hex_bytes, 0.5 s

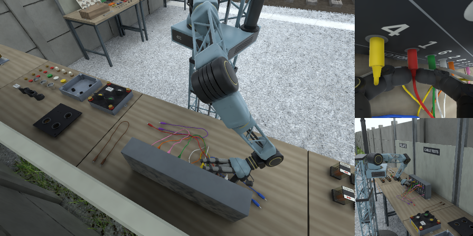R 159 801 244, -85 45 -27, -53 -75 40, 2, tips 0 -15 156, 30 116 164, 0 11 158, -30 111 168. Camera 855, -2 78 62, 100 3 0

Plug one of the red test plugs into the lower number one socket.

7D37F67AB8038057FDE668007CB8108008437CD80082180C80083F7C8
